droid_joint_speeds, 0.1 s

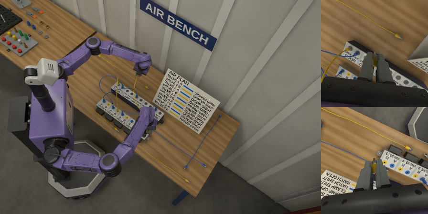R joints 108 26 74 85 -50 -101 10, 568 -107 225, 11 -8 -99, -97 21 -12, 13. L joints 95 46 89 78 36 135 43, 563 322 223, -13 22 -97, 87 -44 -22, 13. Torso joints 822. Base. Camera 379 -689 1657, 18 45 -87, 98 -17 11

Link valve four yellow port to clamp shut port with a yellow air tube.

[-0.13, 0.29, 0.04, 0.46, -0.37, 0.66, 0.24, 1.00, -0.10, -0.03, 0.01, -0.35, 0.40, 0.01, -0.66, 1.00, 0.000, 0.000, 0.000, 0.00]
